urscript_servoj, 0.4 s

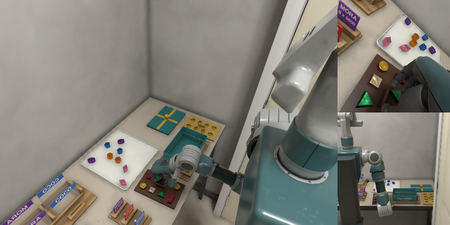R joints -20 9 -1 130 3 -72 8, 375 -173 854, 0 0 -100, 100 -3 0, 20, tips 15 23 124, 15 71 126, 6 44 74, -10 40 66, -21 39 60. Torso joints 787. Base. Camera 170 287 1628, 29 -72 -63, -92 -40 4
servoj([-0.3539, 0.1501, -0.0181, 2.2608, 0.0464, -1.2583, 0.1434])
rq_move(202)
set_thumb([0.015, 0.023, 0.124])
set_index([0.015, 0.071, 0.126])
set_middle([0.006, 0.044, 0.074])
set_ring([-0.010, 0.040, 0.066])
set_little([-0.021, 0.039, 0.060])
set_torso([0.787])
set_base([0.000, 0.000, 0.0000])

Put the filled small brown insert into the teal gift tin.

servoj([-0.3523, 0.2014, -0.0425, 2.2391, 0.0536, -1.2335, 0.1966])
rq_move(163)
set_thumb([0.015, 0.013, 0.124])
set_index([0.015, 0.081, 0.126])
set_middle([0.006, 0.044, 0.073])
set_little([-0.021, 0.040, 0.059])
set_base([0.000, 0.000, 0.0001])
